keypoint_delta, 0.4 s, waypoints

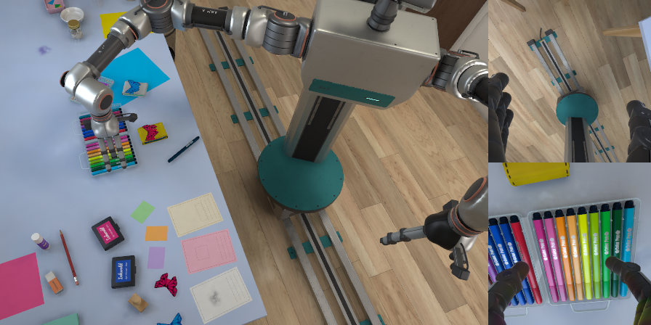R -311 1072 685, 0 100 1, 32 1 -95, 86, tips 0 -56 145, 23 103 129, 0 48 146, -23 101 131. L 466 747 258, 0 100 0, -98 0 19, 126, tips 0 76 145, 23 -74 147, 0 -74 147, -23 -74 147. Base. Camera 1115, 10 86 51, 99 -11 0

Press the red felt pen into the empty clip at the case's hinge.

R505495493501502489497499502t500506500i500500500m500500500r500502498 L500500500 B500500500
